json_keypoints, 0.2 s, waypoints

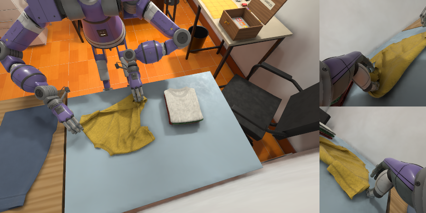R 547 -194 29, 47 26 -85, 75 40 53, 39, tips 15 20 125, 21 74 125, 4 74 126, -13 75 121. L 445 119 38, 43 1 -90, -90 -2 -43, 37, tips 16 -21 124, 21 -73 124, 4 -75 124, -13 -72 122. Base. Camera 908 109 758, -46 15 -88, 25 97 4
{"right": {"points": [490.7, -225.3, 130.4, 524.7, -206.1, 13.1, 568.9, -182.6, 44.7], "thumb": [14.9, 20.1, 124.6], "index": [21.0, 74.4, 125.4], "middle": [4.1, 74.2, 125.7], "ring": [-12.8, 75.2, 121.4]}, "left": {"points": [393.9, 117.2, 146.3, 419.1, 118.1, 25.5, 471.1, 119.1, 50.0], "thumb": [15.7, -21.5, 123.5], "index": [20.8, -72.7, 124.4], "middle": [4.1, -75.2, 124.4], "ring": [-12.6, -72.5, 121.8]}, "base": [0.0, 0.0, 0.000]}

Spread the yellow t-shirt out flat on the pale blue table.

{"right": {"points": [489.1, -226.4, 132.0, 521.2, -208.2, 13.4, 569.1, -182.6, 47.6], "thumb": [14.9, 15.6, 124.6], "index": [21.0, 75.4, 125.4], "middle": [4.1, 75.1, 124.8], "ring": [-12.8, 76.2, 121.4]}, "left": {"points": [392.2, 117.3, 148.7, 417.9, 118.2, 28.2, 468.8, 119.2, 52.2], "thumb": [15.6, -20.7, 124.3], "index": [20.9, -72.4, 124.4], "middle": [4.1, -73.8, 124.5], "ring": [-12.7, -69.8, 121.8]}, "base": [0.0, 0.1, 0.000]}
